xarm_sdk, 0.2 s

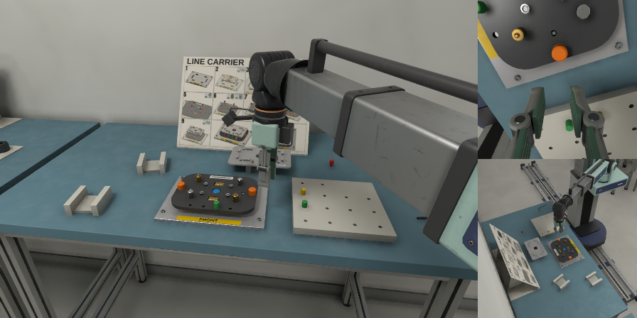R 402 -604 935, 0 0 -100, -29 -96 0, 26. Base. Camera 385 -22 1279, 12 -88 -46, -99 -14 0
arm.set_servo_cartesian([402.4, -604.4, 935.3, -179.8, 0.0, -16.6])
arm.set_gripper_position(228)
base.move(0.0, 0.0, 0.0)

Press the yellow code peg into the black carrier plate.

arm.set_servo_cartesian([344.3, -631.9, 930.3, -180.0, 0.2, -16.6])
base.move(-0.2, 0.0, 0.0)
